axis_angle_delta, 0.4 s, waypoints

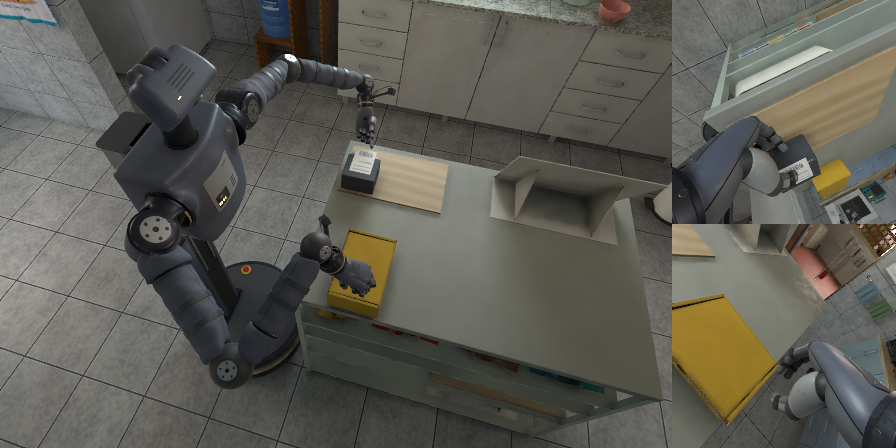R 511 -109 1038, -4 -8 -100, 96 27 -6, 28, tips 15 25 124, 23 68 125, 6 69 126, -10 40 67, -22 39 60. L 421 520 960, 31 -95 -2, -3 -4 100, 19, tips 15 -23 125, 15 -70 126, 6 -44 74, -10 -40 66, -21 -39 60. Base. Camera 586 -565 2002, -15 54 -83, 96 28 1

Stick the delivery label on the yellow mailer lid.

right position: -0.4 -0.2 0.3; rotation: -0.14 0.10 -0.99 2.3; gripper: 2.8; thumb: 0.0 0.0 0.0; index: 0.1 0.0 0.0; ring: 0.0 0.0 0.0; little: 0.0 -0.1 -0.1
left position: -0.9 0.5 -0.6; rotation: -0.62 0.55 0.56 3.7; gripper: 1.9; thumb: 0.0 0.0 0.0; index: 0.0 0.0 0.0; middle: 0.0 0.0 0.0; ring: 0.0 0.0 0.0; little: 0.0 0.0 -0.1
base: 0.0 0.0 0.0
